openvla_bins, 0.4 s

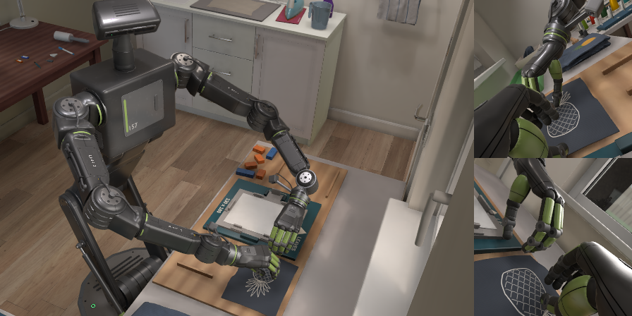R 87 329 1487, 38 71 60, 91 -41 -9, 12, tips 15 33 124, 21 60 125, 4 60 125, -12 61 122, -28 62 109. L 115 268 1551, -29 91 29, 34 -19 92, 34, tips 15 -22 124, 21 -72 125, 4 -71 125, -12 -72 122, -27 -73 109. Base. Camera 1181, 5 -81 -58

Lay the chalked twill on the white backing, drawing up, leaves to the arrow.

128 128 128 128 128 128 32 128 128 128 128 128 128 128 128 128 128 128 128 128 128 128 128 134 133 85 123 125 91 128 128 128 128 128 128 128 128 128 128 128 128 128 128 128 128 128 128
